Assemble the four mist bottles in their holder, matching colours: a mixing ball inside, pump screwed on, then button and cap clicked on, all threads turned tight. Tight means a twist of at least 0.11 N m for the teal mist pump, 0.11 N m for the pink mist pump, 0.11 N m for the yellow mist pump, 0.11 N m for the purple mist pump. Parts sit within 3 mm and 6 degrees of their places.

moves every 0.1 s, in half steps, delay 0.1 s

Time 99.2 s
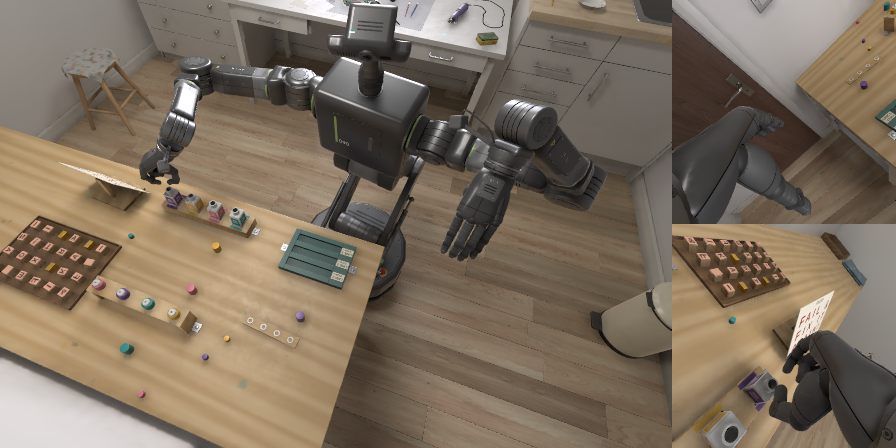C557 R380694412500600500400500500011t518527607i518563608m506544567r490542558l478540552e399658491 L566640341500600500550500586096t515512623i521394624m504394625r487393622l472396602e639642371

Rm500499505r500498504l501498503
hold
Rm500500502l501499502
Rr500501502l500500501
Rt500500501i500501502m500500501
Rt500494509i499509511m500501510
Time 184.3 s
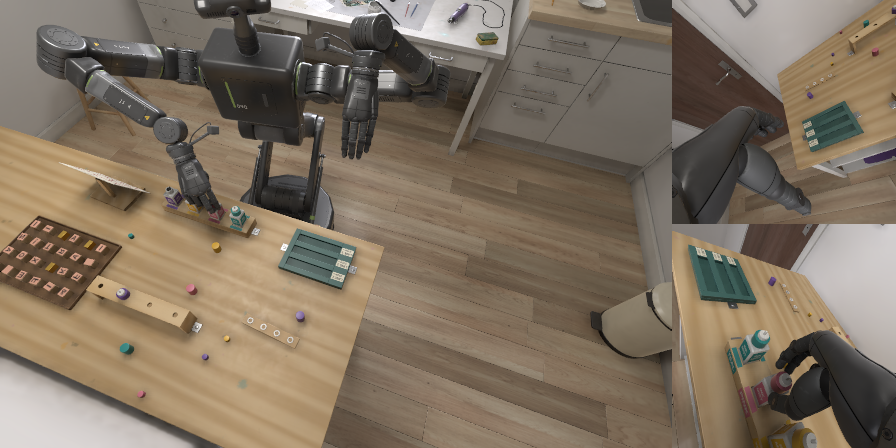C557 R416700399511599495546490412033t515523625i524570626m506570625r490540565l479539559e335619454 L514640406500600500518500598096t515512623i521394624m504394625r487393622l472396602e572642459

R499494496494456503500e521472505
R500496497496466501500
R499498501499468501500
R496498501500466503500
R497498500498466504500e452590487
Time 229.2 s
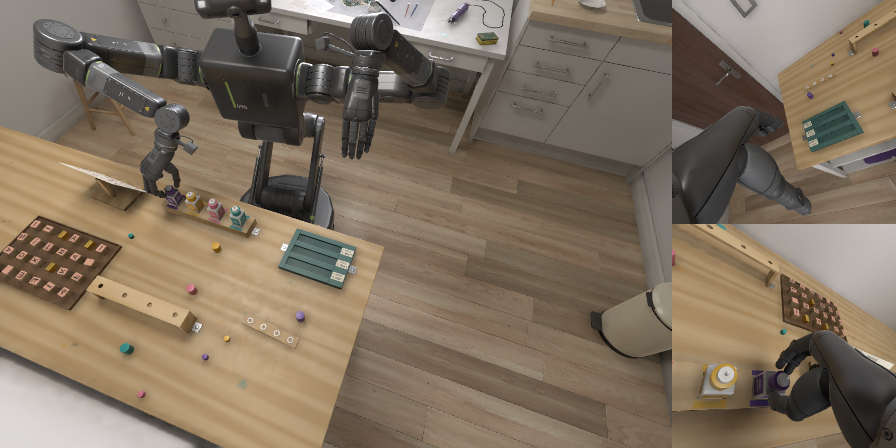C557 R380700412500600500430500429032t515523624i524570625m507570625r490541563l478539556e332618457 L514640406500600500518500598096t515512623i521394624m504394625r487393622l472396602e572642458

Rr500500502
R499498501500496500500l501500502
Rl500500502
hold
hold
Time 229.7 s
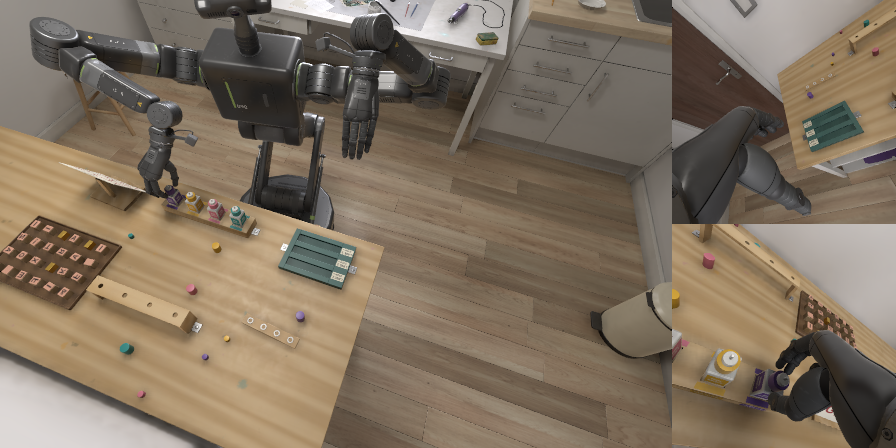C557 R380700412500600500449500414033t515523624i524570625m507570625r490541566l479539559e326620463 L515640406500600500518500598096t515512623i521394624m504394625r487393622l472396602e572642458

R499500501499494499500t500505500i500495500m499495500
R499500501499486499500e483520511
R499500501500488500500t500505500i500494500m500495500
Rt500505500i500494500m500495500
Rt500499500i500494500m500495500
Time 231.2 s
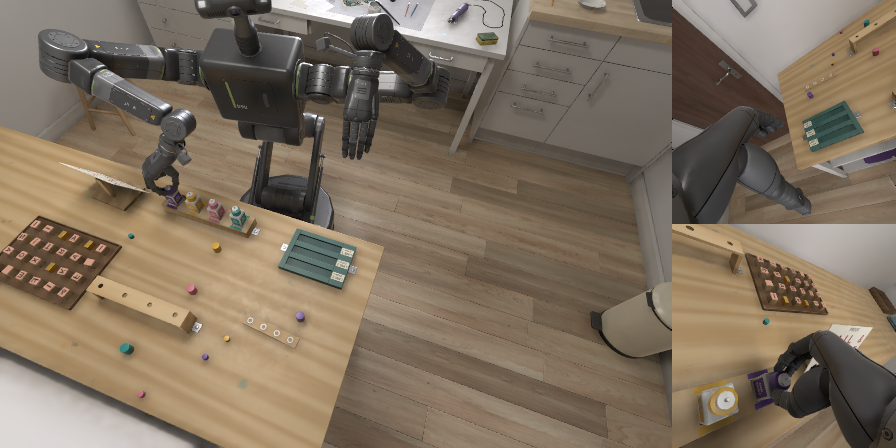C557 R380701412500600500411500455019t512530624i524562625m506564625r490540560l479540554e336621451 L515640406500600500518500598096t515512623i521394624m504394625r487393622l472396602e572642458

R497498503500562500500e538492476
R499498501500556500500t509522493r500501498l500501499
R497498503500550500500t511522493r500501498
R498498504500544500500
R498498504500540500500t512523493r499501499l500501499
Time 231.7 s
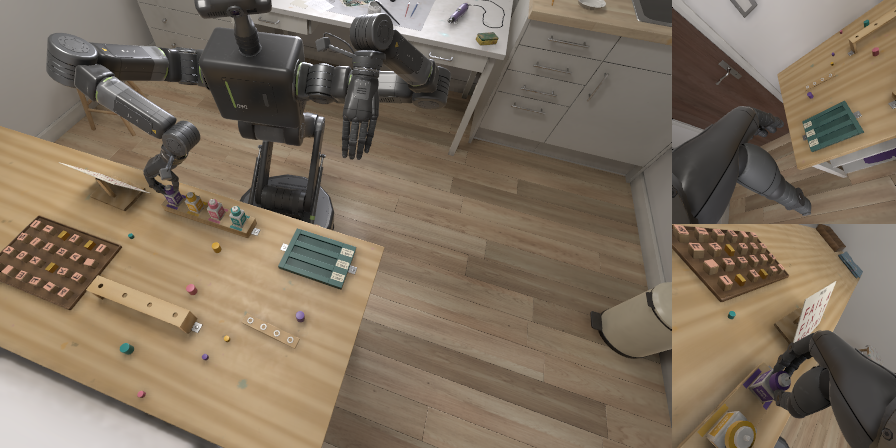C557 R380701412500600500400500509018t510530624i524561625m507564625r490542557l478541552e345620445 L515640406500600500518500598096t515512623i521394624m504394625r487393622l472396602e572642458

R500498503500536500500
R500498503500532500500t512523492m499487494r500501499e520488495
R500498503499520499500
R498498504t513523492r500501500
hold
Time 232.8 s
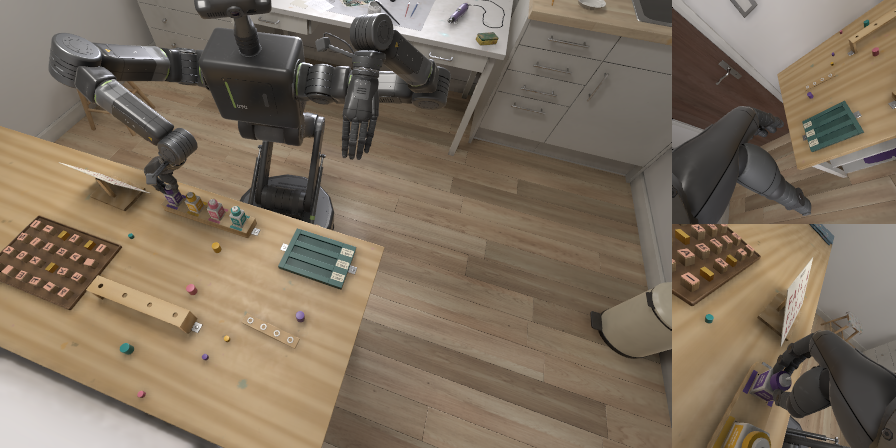C557 R380700412500600499406500533019t511530624i525561625m507565626r490543556l478542551e348619444 L514640406500600500518500598096t515512623i521394624m504394625r487393622l472396602e572642458

R499482501t501499500i500503500m500502500
R499460501t501498500i500503500m500503500
R496438498500494500500t503494500i499507500m500505500r500498503l500499503e506458527
R492428494500482500500t504496500m499503499r500499503e511442539
R482442487500460500500r500498506l501498506e498454540
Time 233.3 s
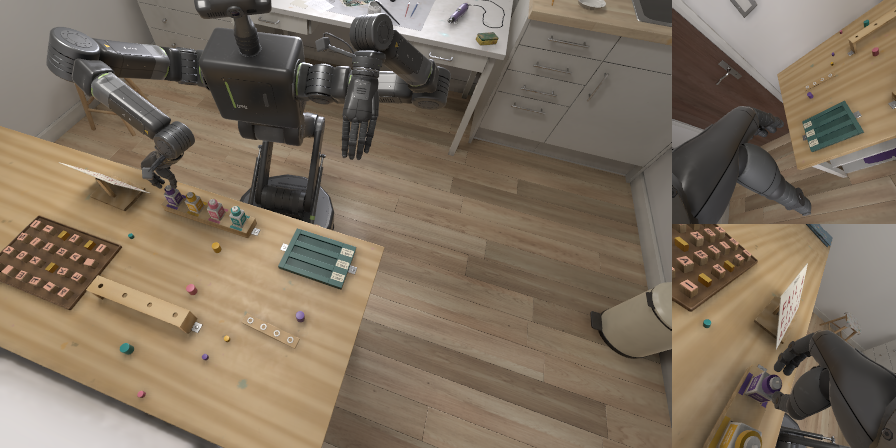C557 R380694412500600500405500533028t511525624i525566625m507569626r490543557l478541551e348615446 L514640406500600500518500598096t515512623i521394624m504394625r487393622l472396602e572642458

R470478476500434500500t502500500e472486534
R462510467500414500500t502500500i500501500l500500503e442520529
R459524464500408500500r500500502l500500502
R460526463500406500500r500500502
R462530465499406501500r500500502
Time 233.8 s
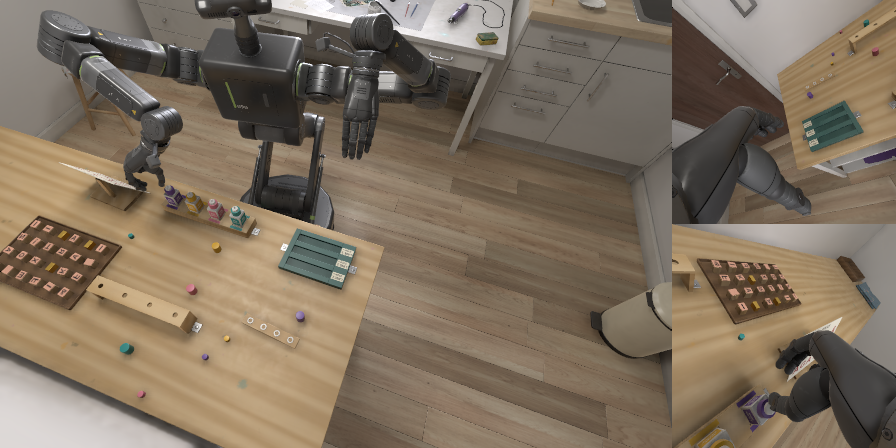C557 R373689405500600500403501477033t515523624i524571625m506571625r490541563l478540558e339613455 L514640406500600500518500598096t515512623i521394624m504394625r487393622l472396602e572642458

R462532465497404500500r500500502l501500501e413566553
R460534466497406500500e407584561
R459536464499406499500e417586566
R459536464499406499500e431586567
R459536464497410500500e448574559
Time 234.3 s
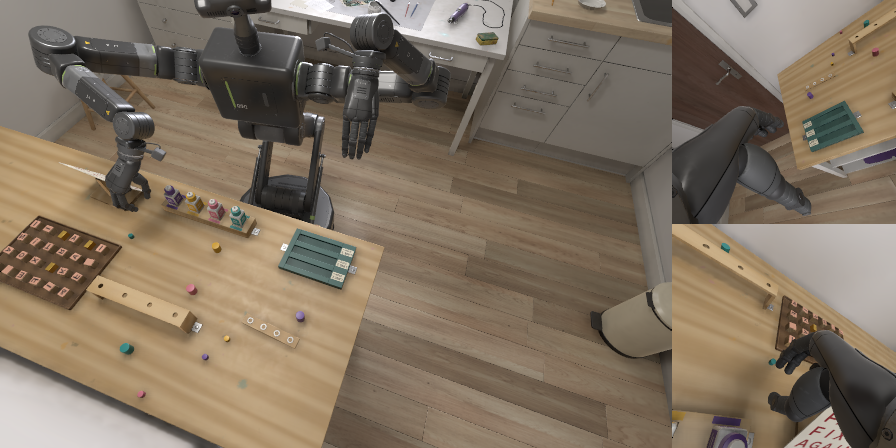C557 R364697396500600501450501414033t515523624i524571625m506571625r490541565l479539559e318629469 L514640406500600500518500598096t515512623i521394624m504394625r487393622l472396602e572642458

R462536467497414500500e464558544 Le501498504
R466534469499420499500
R470534471499426499500
R471536472499432499500
R475536476497442500500e498540489
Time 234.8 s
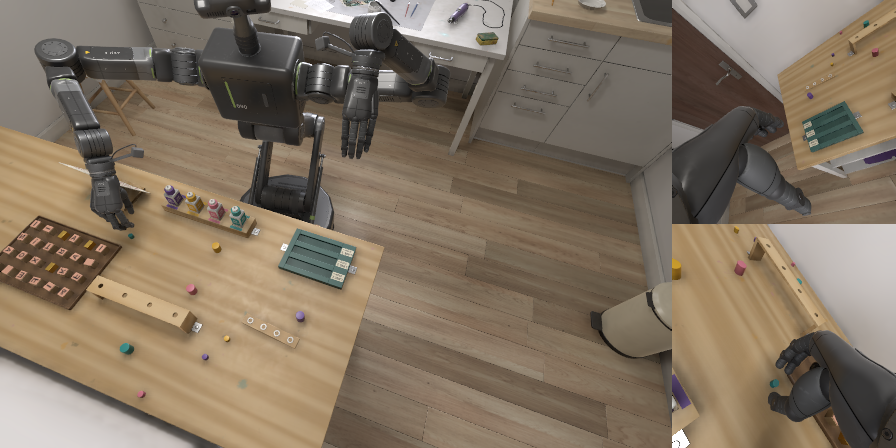C557 R355707388500600501519501402033t515523624i524571625m506571625r490541565l479539559e310642478 L514640406500600500518500598096t515512623i521394624m504394625r487393622l472396602e572642459

R481540482497456500500e499540484
R489534491499474501500e501532486
R494518497500488500500
hold
hold
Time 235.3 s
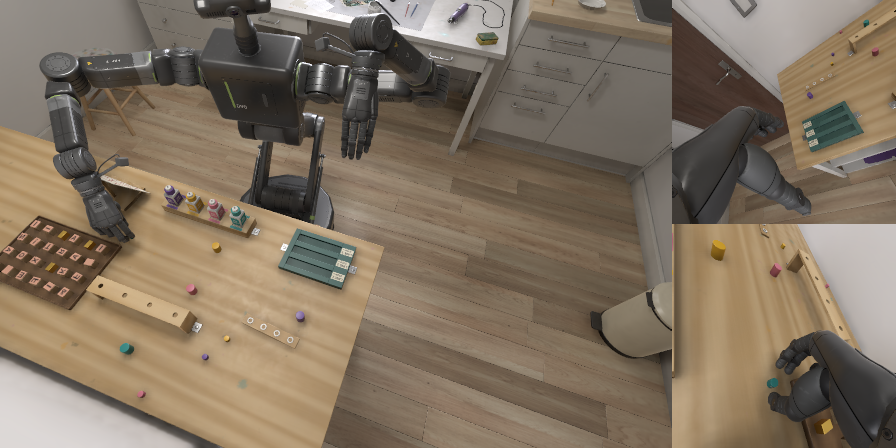C557 R351715384500600500550500413033t515523624i524571625m506571625r490541565l479539559e310650475 L514640406500600500518500598096t515512623i521394624m504394625r487393622l472396602e572642459

hold
hold
hold
R500510500t500504500i500495500m500496500
R499522499
R497526500t500504500i500495500m500496500
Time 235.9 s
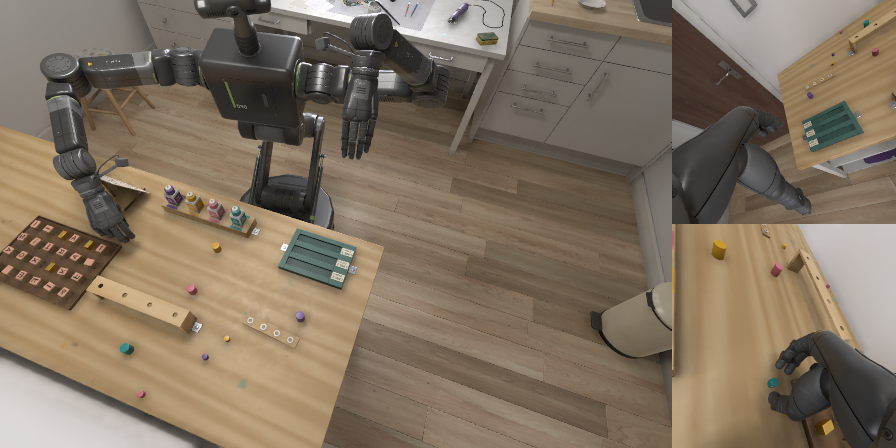C557 R351716384500600500550500413032t515524624i524570625m506570625r490541565l479539559e310650474 L514640406500600500518500598096t515512623i521394624m504394625r487393622l472396602e572642459

R497520500t500504500i500495500m500496500
R499512501i500495500m500496500
Rt500503500i500495500m500496500
R501498501t500504500i500495500m500496500
Ri500495500m500496500
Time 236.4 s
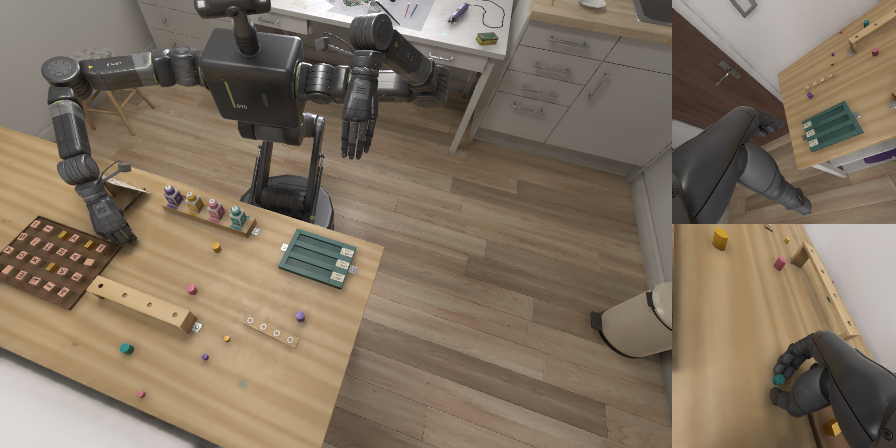C557 R350720383500600500550500413017t515530624i524561625m506563625r490541565l479539559e310652474 L514640406500600500518500598096t515512623i521394624m504394625r487393622l472396602e572642459

Rt500504500i500495500m500496500
R499492501t500504500i500495500m500495500
R500470503t500504500i500495500m500495500
R508442503t500499500i499499500m500495500
R546426506500498500500t500503499i499498499m500499499e504468499
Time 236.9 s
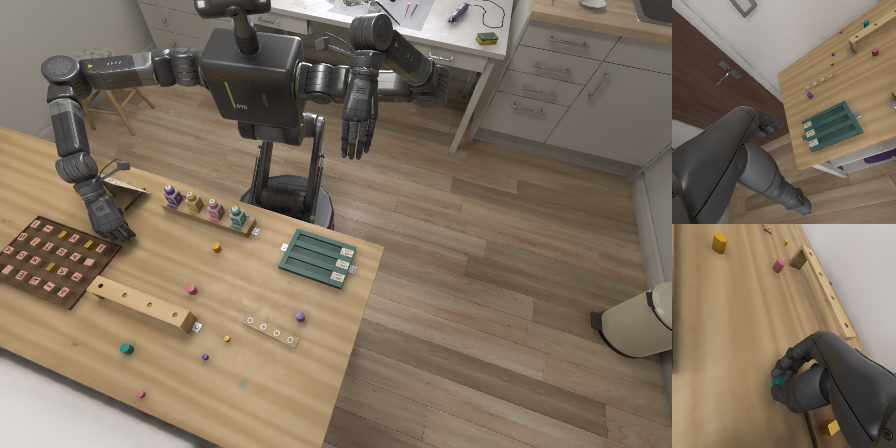C557 R351717384500600500550500413007t515533625i525555626m506556626r490541565l479539559e310651474 L514640406500600500518500598096t515512623i521394624m504394625r487393622l472396602e572642459

R587426512499494501500t501510497i498496498m500498498r500500499l500500499e513458482
R621436516500492500500t501515496i499494498m500497498r500500497l500500497e523454465
R630448516500492500500t501511497i499495498e529458457
R635456517500492500500t501510497i499494498r500500497e539458445
R634458518500492500500m499495498r500500497l501501498e545458442
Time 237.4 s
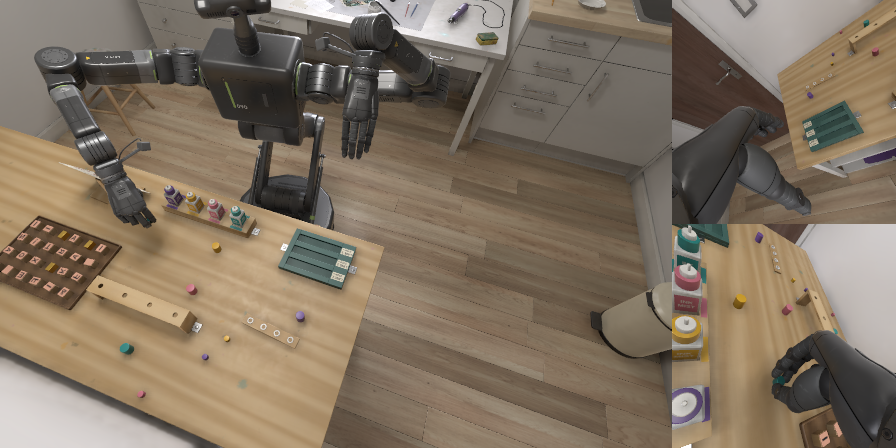C557 R375701386500600500554500416005t515535624i524554626m507557625r490541563l479539557e314642469 L514640406500600500518500598096t515512623i521394624m504394625r487393622l472396602e572642459

R637456518500492500500t501510497m499494497l501501498e555452438
R637456518501490499500r500500497l501501498e562452437
R634456518500490497500l500500498e567454440
R632460519499492499500t501511497i498494498r500501497l500500498e574456442
R632466519499492499500t501511496l500500498e584460441
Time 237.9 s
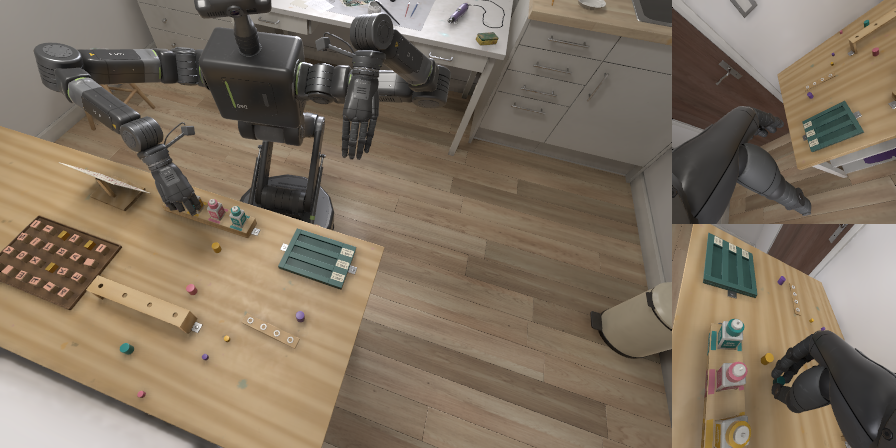C557 R406692390500600500560500420005t515535624i524554626m506556625r490541559l479540554e328630454 L514640406500600500518500598096t515512623i521394624m504394625r487393622l472396602e572642459

R625474518500492500500t501512496l500501498e586466445
R593496512i498493497r499501498e565482459
R556514508e544498471
R521518505500498497500t502513496m500494497r500501499l500501499e518504487
Re507500496
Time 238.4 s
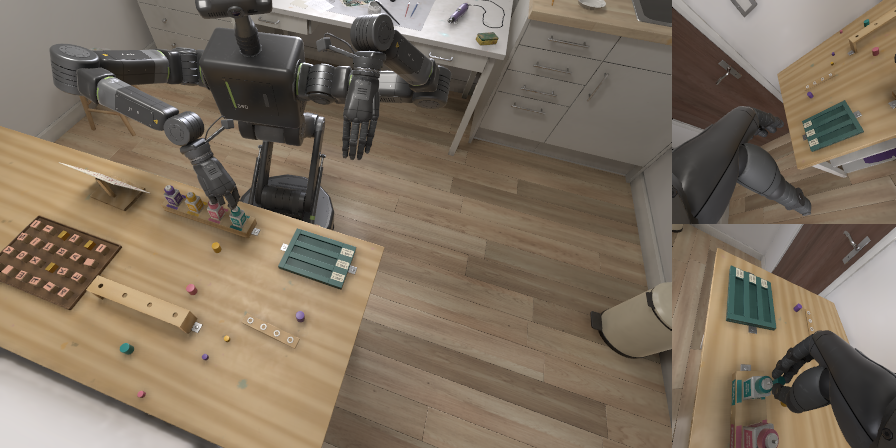C557 R433690393499600500564500423005t515536624i524554625m506556625r490542556l478541551e346624442 L515641406500600500518500598096t515512623i521394624m504394625r487393622l472396602e572642459

hold
R498496504499500501500
R500498503
R499498501
R497502500
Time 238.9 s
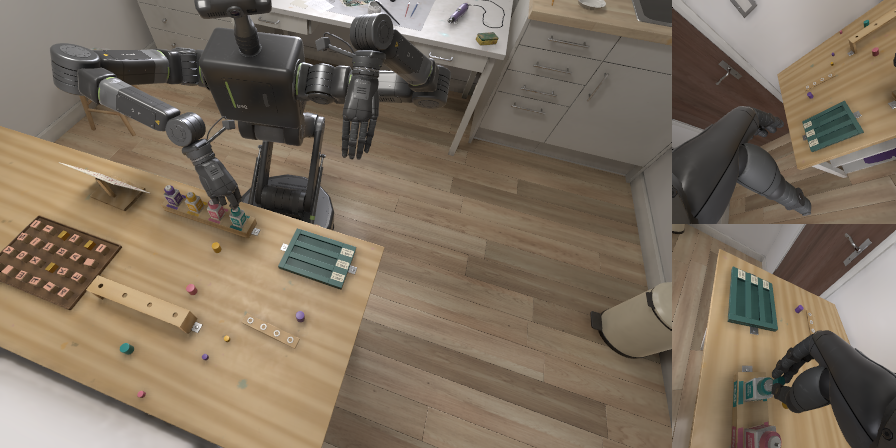C557 R434690393500600500565500424005t515536624i524554625m506556625r490543556l478542551e346623442 L515640406500600500518500598096t515512623i521394624m504394625r487393622l472396602e572642459

R499506501500500497500
R499512501
R497514503
R497514503
R500512503
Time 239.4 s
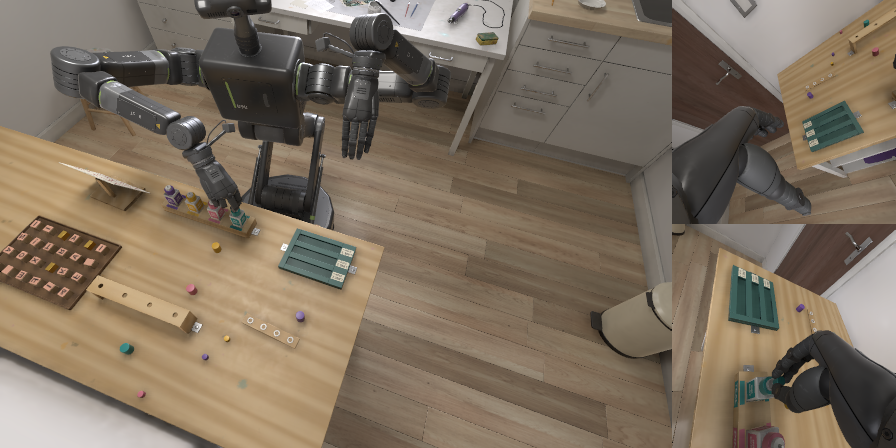C557 R433693393501600500565499424005t515536624i524554625m506556625r490543556l478542551e346625441 L514640406500600500518500598096t515512623i521394624m504394625r487393622l472396602e572642459

hold
R499502501
hold
hold
Rt501510496i499495498m500496498
Rt500503499i500498499m500499499
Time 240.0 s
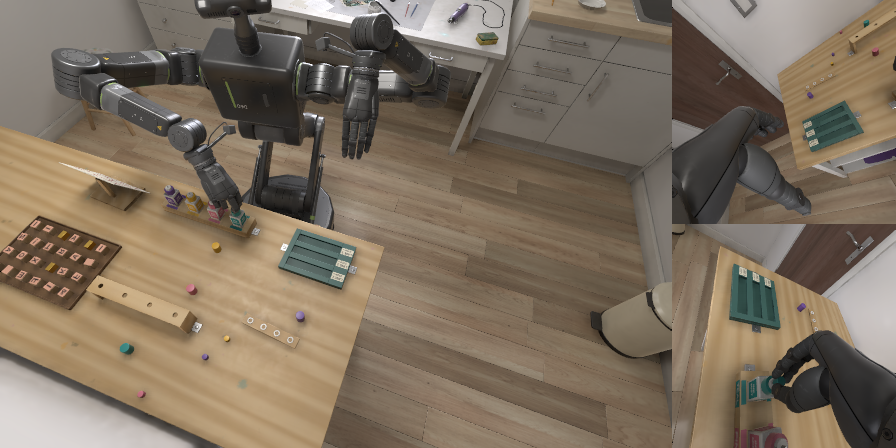C557 R433694393501600500565499424005t515535624i523554625m506556625r490543556l478542551e346626441 L514640406500600500518500598096t515512623i521394624m504394625r487393622l472396602e572642459

Rt500499500i500501500m500501500
Rt500499500i500502500m500501500
Rt500499500i500502500m500502500
Rt500498500i500503500m500503500
Rt500495500i500508500m500507500r500499502l500499501
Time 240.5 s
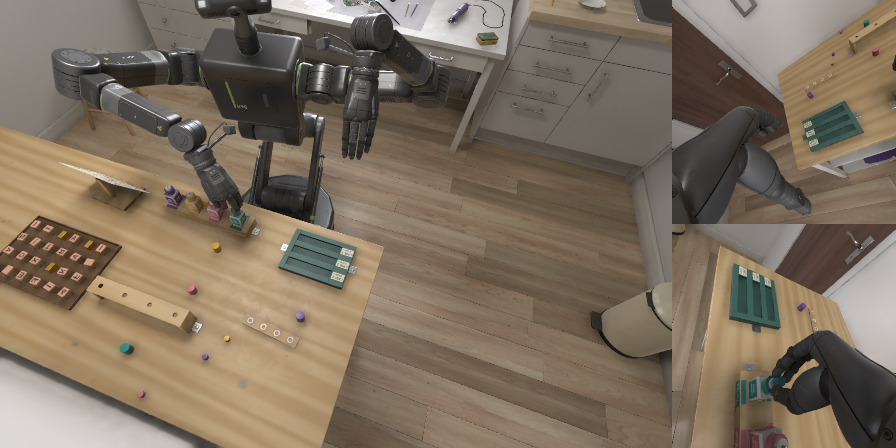C557 R433694393501600500565499424008t515533624i524555625m506557624r490543556l478542551e346626441 L514640406500600500518500598096t515512623i521394624m504394625r487393622l472396602e572642459

Rt500494500i500510500m500507501r500497503
Rt500497500i500507500r500498506l500499504
Rr500499504l501497505
R500494503r500500503l501498506
R501478501r500500502
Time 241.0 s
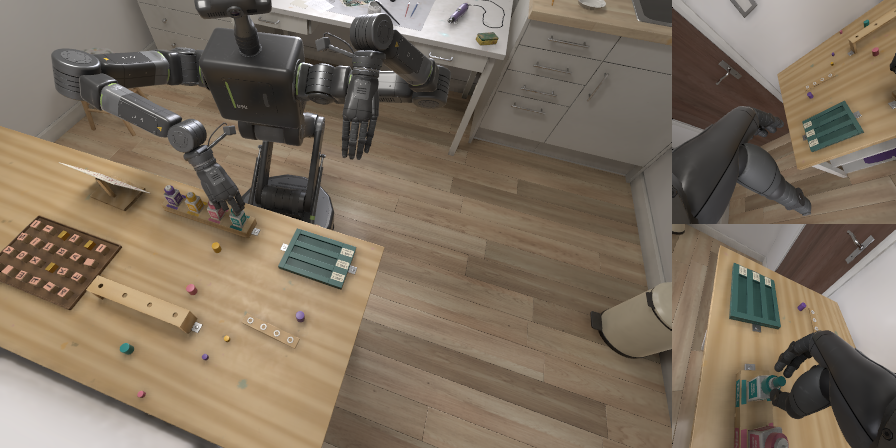C557 R433695393501600500565499424023t515528624i524565625m506565625r490540561l478540554e346626440 L514640406500600500518500598096t515512623i521394624m504394625r487393622l472396602e572642459

R503464497500500503500r500500502l500501503
R510470485503500503500r500500502l500500502
R518486478504500504500r500500502
R515498481r500500502
R506504492501500501500
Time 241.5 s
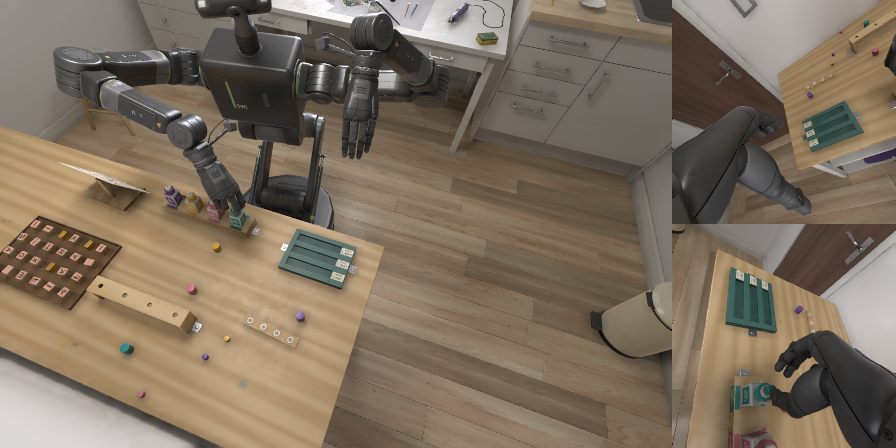C557 R435690390499600501565502424023t515528624i524565625m506565625r490540564l478539559e349624439 L514640406500600500518500598096t515512623i521394624m504394625r487393622l472396602e572642459

R497506500
R496506504
R497512503
R499520501
R499526501
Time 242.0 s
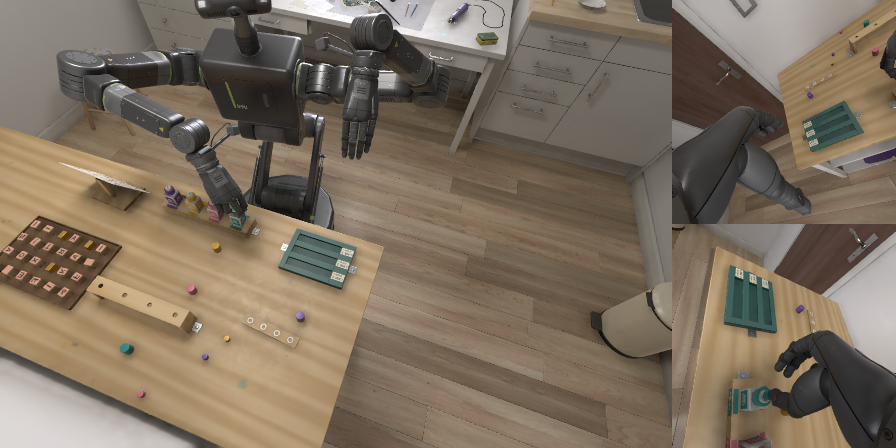C557 R436691389498600502565503424023t515528624i524565625m506565625r490540565l478539559e351625438 L514640406500600500518500598096t515512623i521394624m504394625r487393622l472396602e572642459

R499532501
R499532501t501504500
R497528500
R496512498t503505500e501496501
R496494498e497492506
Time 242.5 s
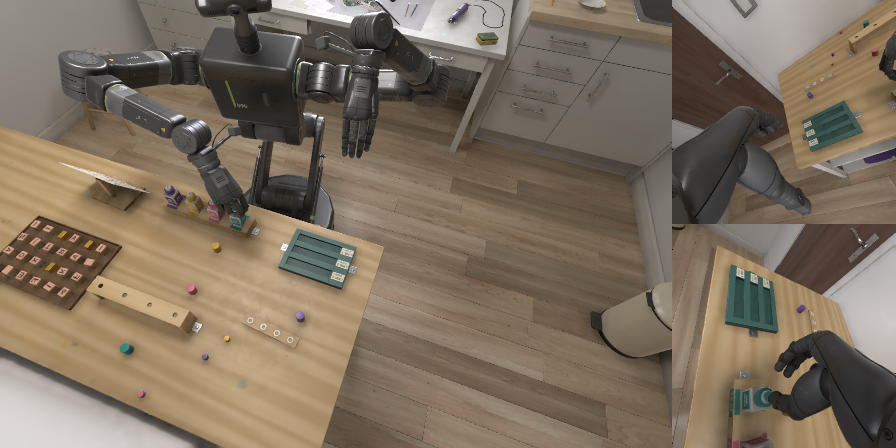C557 R437692390498600502565503424025t513526624i524565625m506565625r490540565l478539559e351626438 L514640407500600500518500598096t515512623i521394624m504394625r487393622l472396602e572642459

R496478498t504505500e494490508
R497468500e494490508
R497474503t500499500
R498486504t499498500
hold
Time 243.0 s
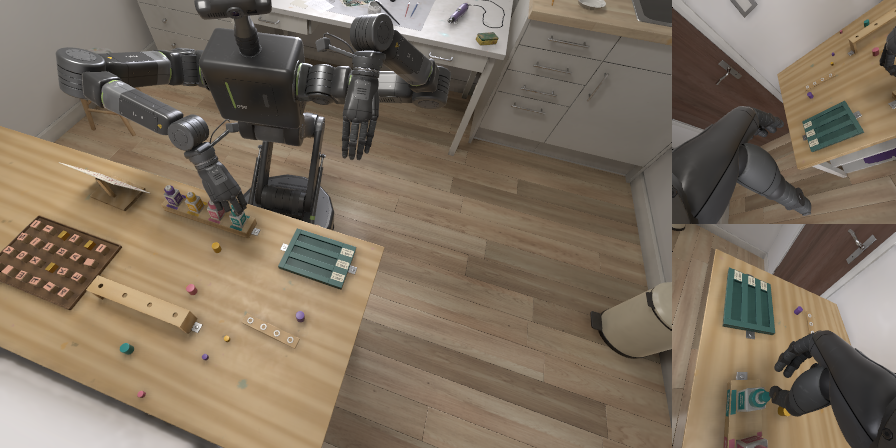C557 R436688389498600502565503424020t516531624i524565625m506565625r490540565l478539559e351623439 L514640406500600500518500598096t515512623i521394624m504394625r487393622l472396602e572642459

Rt499499500
hold
R499494501499500499500
R497484503496500496500
R497480503
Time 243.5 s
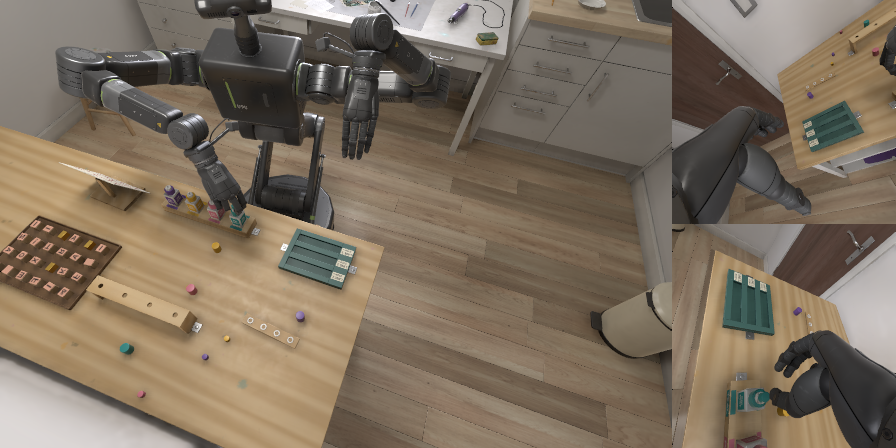C557 R436687389498600502565503424022t515529624i524565625m506565625r490540565l478539559e351623439 L514640406500600500518500598096t515512623i521394624m504394625r487393622l472396602e572642459

hold
hold
hold
hold
B503503506
B507509517
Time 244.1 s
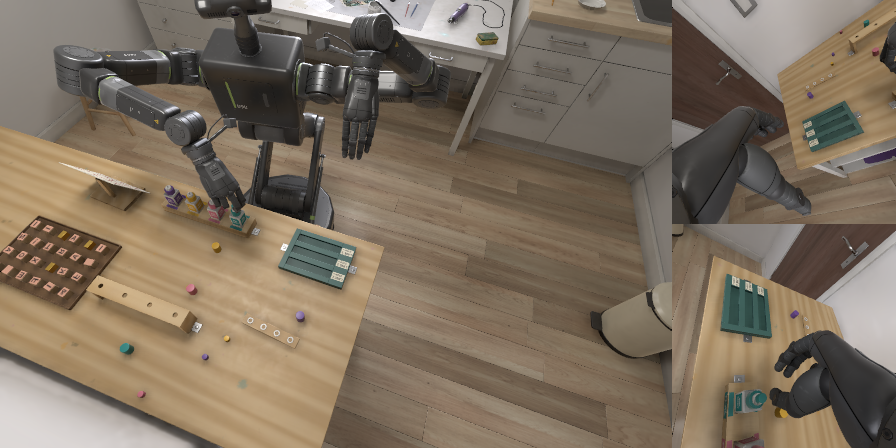C557 R436685389500600500565500424022t515529624i524565625m506565625r490540565l478539559e350623440 L514640406500600500518500598096t515512623i521394624m504394625r487393622l472396602e572642459

B513516531
B518521542
B522527554
B525532562
R501498501 B527536568
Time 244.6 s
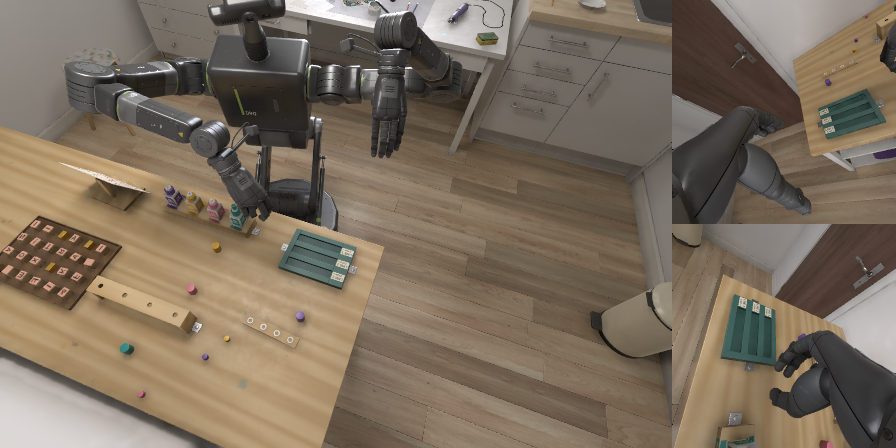C557 R454685382500600500572500431022t515529624i524565625m506565625r490540565l478539559e366623420 L530640407500600500508500600096t515512623i521394624m504394625r487393622l472396602e585642466

B529538573
B530539577
B531540578
B531540577
B529538574
